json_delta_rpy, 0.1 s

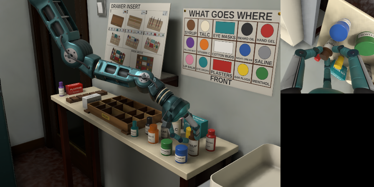R 496 -391 893, 49 -19 -85, -9 96 -27, 31, tips 0 -23 152, 21 12 152, -21 12 153. Base. Camera -54 -1131 1335, 41 86 -31, 90 -44 -1

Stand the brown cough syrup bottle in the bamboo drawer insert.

{"arm": {"grip": 0.10, "thumb": {"thumb_x": 0.0, "thumb_y": 3.1, "thumb_z": -1.9}, "index": {"index_x": -3.6, "index_y": -2.4, "index_z": -1.9}, "middle": {"middle_x": 4.7, "middle_y": -3.1, "middle_z": -2.7}}}
